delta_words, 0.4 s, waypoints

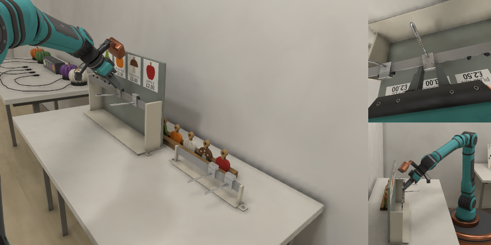R -246 292 1062, 50 76 42, -65 1 76, 29. Camera 1271, 3 38 93, 100 -7 0

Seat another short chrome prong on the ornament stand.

R right 1 tipaway 0 open 23
